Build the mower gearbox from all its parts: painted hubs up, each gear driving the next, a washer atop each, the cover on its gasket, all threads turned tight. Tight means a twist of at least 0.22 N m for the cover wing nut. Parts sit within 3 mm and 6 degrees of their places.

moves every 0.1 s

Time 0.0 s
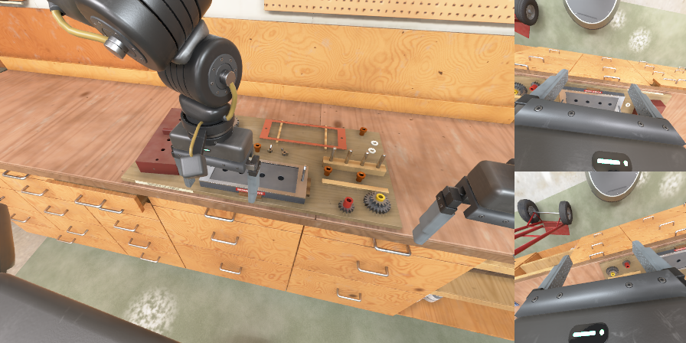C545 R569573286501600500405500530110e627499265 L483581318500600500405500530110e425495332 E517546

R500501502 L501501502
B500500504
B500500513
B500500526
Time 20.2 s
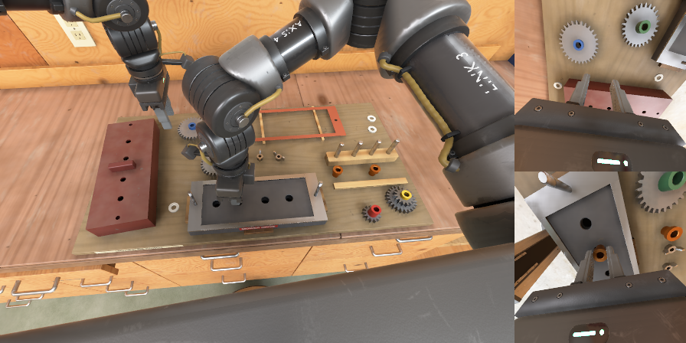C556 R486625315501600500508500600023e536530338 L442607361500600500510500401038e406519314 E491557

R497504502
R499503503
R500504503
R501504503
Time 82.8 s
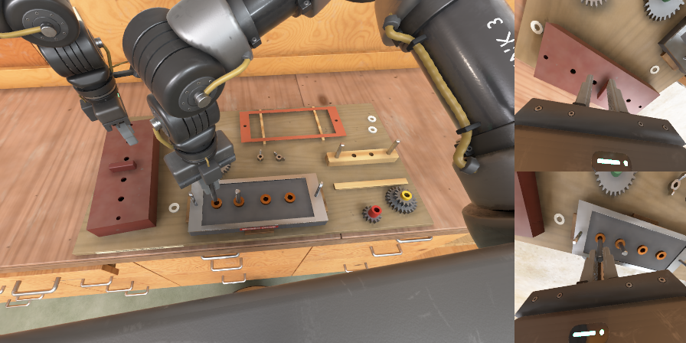C556 R474610312500600500583500556011e527513328 L423608346500600500549500413026e384519303 E491557

R501506500e500501501
R500503500
hold
hold
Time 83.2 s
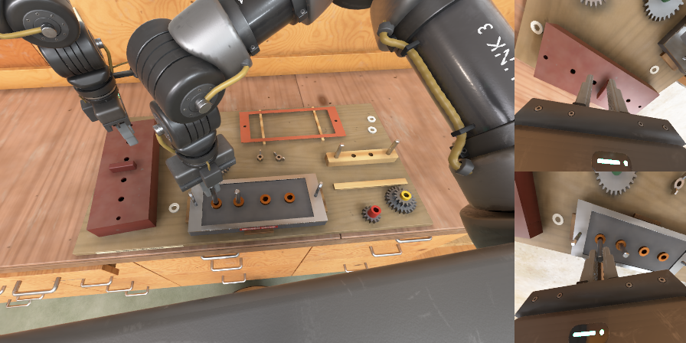C556 R474612312500600500583500556011e526515329 L422608346500600500549500413026e384520303 E491557

hold
hold
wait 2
R500503500
R501506500
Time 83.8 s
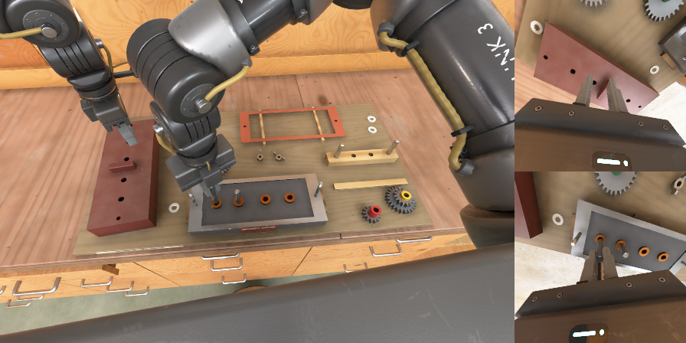C556 R474612312500600500583500556011e526515329 L422608346500600500549500413026e384520303 E491557

R501507500
R500507500
R500507500
R500507500
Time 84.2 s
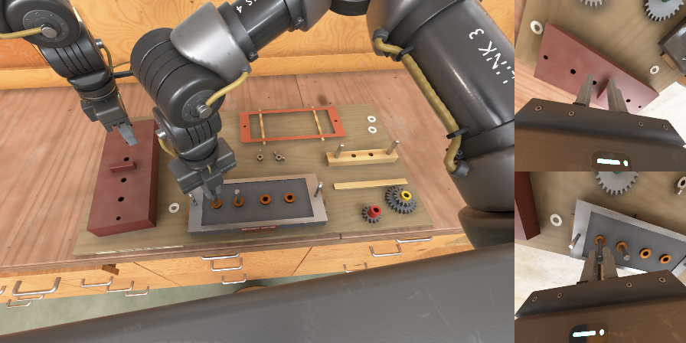C556 R474615312500600500583500556011e526517329 L422608346500600500549500413026e384520303 E491557

R501507500
R500507500
R500507500
R500507500
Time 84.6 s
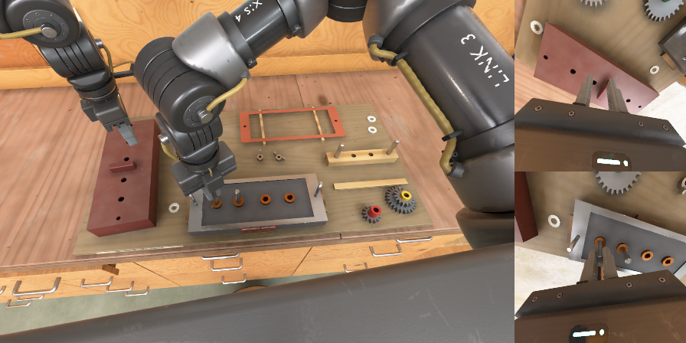C556 R474617312500600500583500556011e525519330 L422608346500600500549500413026e384520303 E491557

R500506499
R500506499
R500507500
R501507500
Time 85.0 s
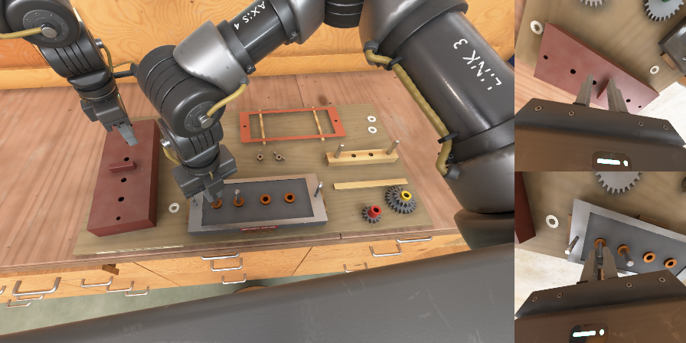C556 R474619312500600500583500556011e524520330 L422608346500600500549500413026e384520303 E491557

R501507500
R500506500
R500505500
hold
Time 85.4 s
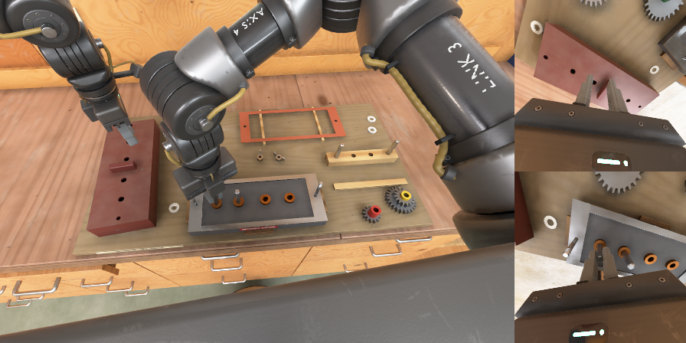C556 R474621312500600500583500556011e524522331 L422608346500600500549500413026e384520303 E491557

hold
hold
R500502500
R500501500499500500515
hold
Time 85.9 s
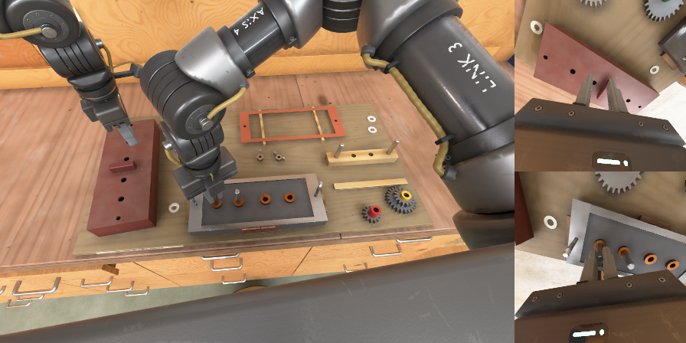C556 R474621312500600500583500556011e524522331 L422608346500600500549500413026e384520303 E491557

hold
hold
hold
hold
R500499500
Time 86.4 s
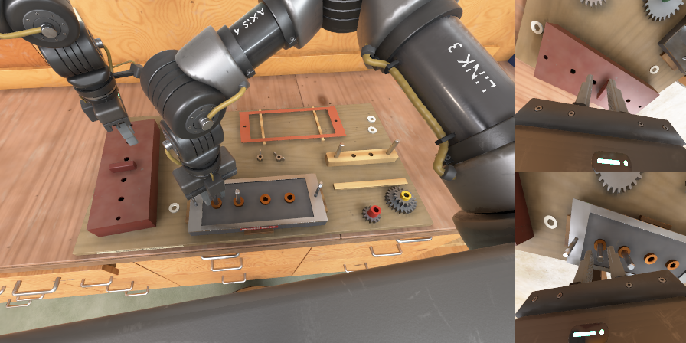C556 R474621312500600500583500556026e524522331 L422608346500600500549500413026e384520303 E491557

R501495500
R501488500
R500478499
R500471499
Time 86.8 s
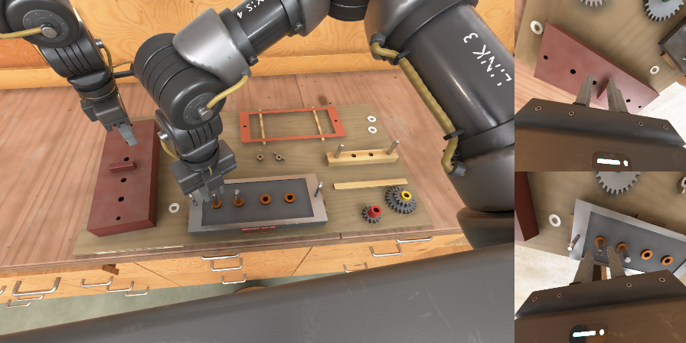C556 R474614312500600500583500556026e526518330 L422608346500600500549500413026e384520303 E491557

R500474500
R500482500
R500492500500500500500
hold
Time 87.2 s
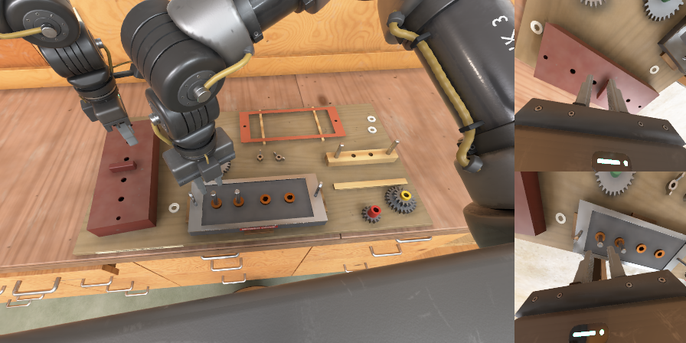C556 R474608312500600500583500556026e528512329 L422608346500600500549500413026e384520303 E491557

hold
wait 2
B500500496
B500500485
B500500469
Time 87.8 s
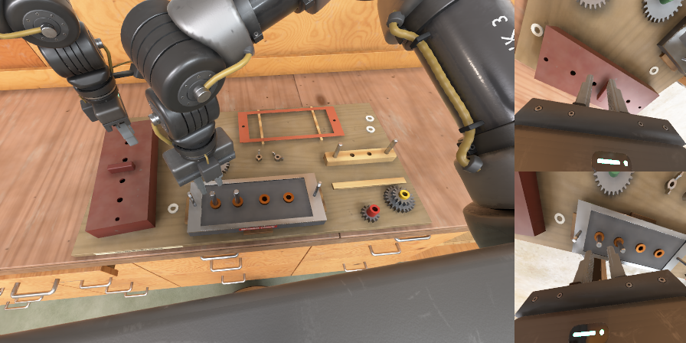C556 R475608312500600500583500556026e528512329 L423608346500600500549500413026e384520303 E491557

R502501501 L503501501 B500500454
R504501501 B500500442
B500500434
B500500430
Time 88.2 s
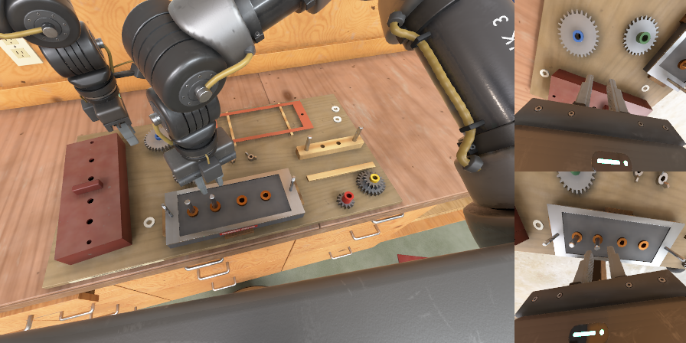C556 R475608312500600500583500556026e528512328 L423608346500600500549500413026e384520303 E491557

L501501500 B500500431
B500500435
B500500445
L499501499 B500500456
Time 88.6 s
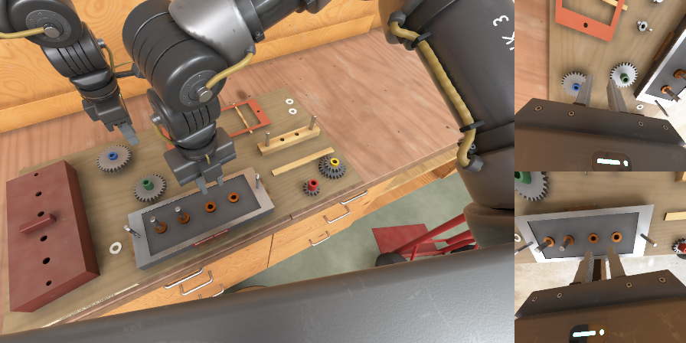C556 R475608312500600500583500556026e528512329 L423608347500600500549500413026e384520303 E491557

B500500470
B500500486
R497501499 L497500498
hold
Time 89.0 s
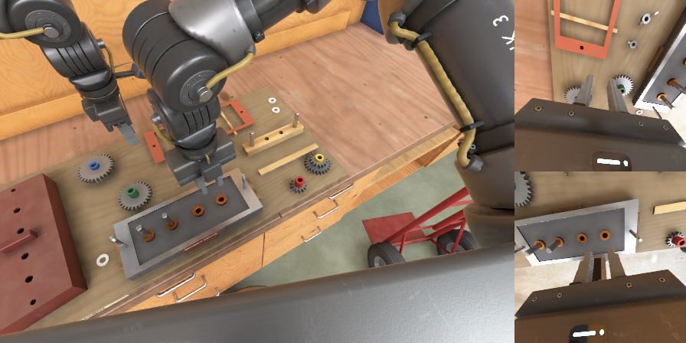C556 R474608312500600500583500556026e528512329 L423608346500600500549500413026e384520303 E491557

L498501499
R501501500
hold
hold
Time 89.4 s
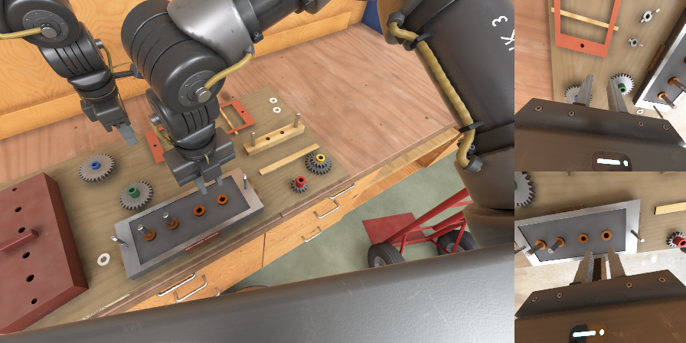C556 R474608312500600500583500556026e528512329 L422608346500600500549500413026e384520303 E491557

hold
hold
R506501502
R515501506 L501501500
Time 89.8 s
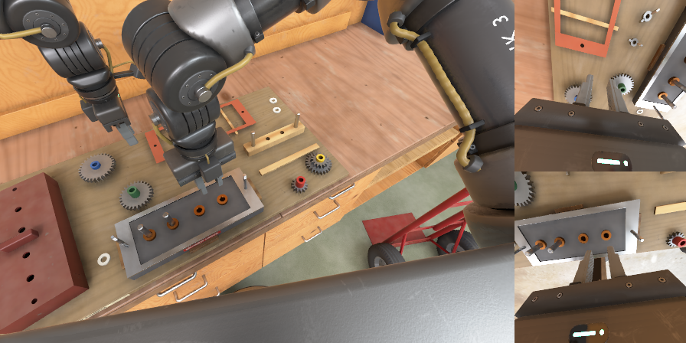C556 R475608312500600500583500556026e529512329 L422608346500600500549500413026e384520303 E491557

R529501512 L508501501
R541501517 L517501503
R551501520 L531501506
R555501522 L543502508
